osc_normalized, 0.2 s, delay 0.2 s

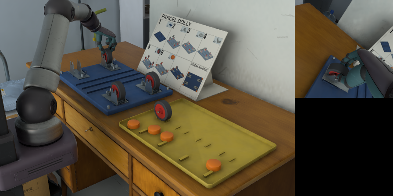R 586 464 96, 2 0 -100, 100 -2 2, 20, tips 16 30 124, 24 65 125, 7 65 125, -10 43 56, -22 42 51. Base. Camera -258 -977 661, 54 71 -44, 80 -60 0

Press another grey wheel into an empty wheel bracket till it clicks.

[0.000, 0.001, 0.003, 0.000, 0.000, 0.000, 0.89, 0.000, 0.000, 0.000, 0.000, 0.000, 0.000, 0.000, 0.000, 0.000, 0.000, 0.000, 0.000, 0.000, 0.000, 0.000, 0.000, 0.000, 0.000]
